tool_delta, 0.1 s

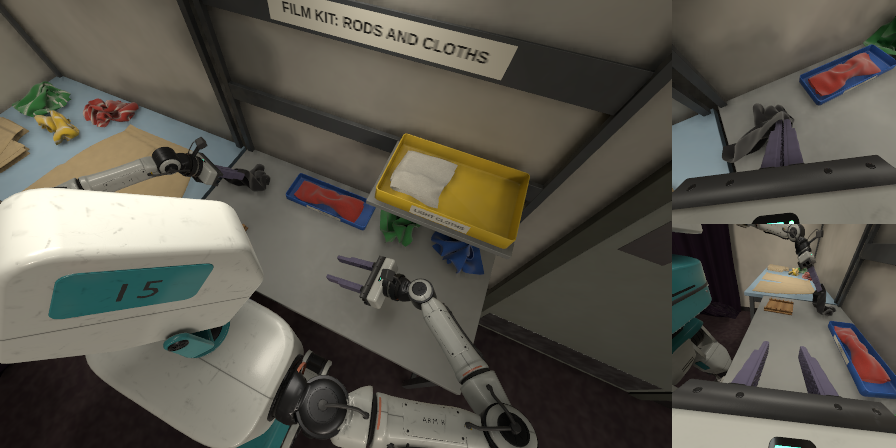R -5 836 324, -80 42 42, 47 1 88, 55. L -349 846 680, 51 76 41, 68 -6 -73, 2. Base. Camera 973, -1 87 49, 100 1 0

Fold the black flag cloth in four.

R500500500500500500500 L522507474498493511498 B500500500
